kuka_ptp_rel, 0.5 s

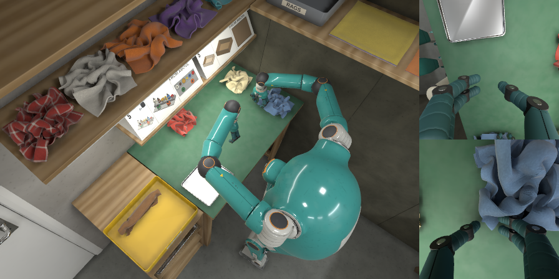R joints 59 72 -59 80 -103 79 22, 490 -466 23, 0 -14 -99, -100 0 0, 30, tips 0 -24 146, 12 23 147, -12 23 147. L joints 98 17 -70 74 -93 92 67, 451 -94 155, 0 0 -100, 99 -17 0, 30, tips 0 24 146, 12 -23 147, -12 -23 147. Torso joints 476. Base. Camera 63 584 1422, 31 -41 -86, -79 -62 1

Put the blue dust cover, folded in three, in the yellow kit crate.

R: PTP_REL {A1 -0.35, A2 -0.27, A3 0.09, A4 -0.88, A5 0.47, A6 -0.55, A7 -0.81}
